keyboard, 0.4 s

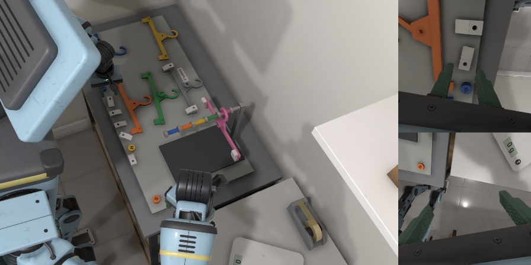R 50 991 335, -1 100 0, 77 1 -64, 110. L -237 1228 890, 1 100 0, -96 1 -28, 37. Base. Camera 2072, 7 86 51, 100 -8 0

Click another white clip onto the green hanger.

L> a1 f27
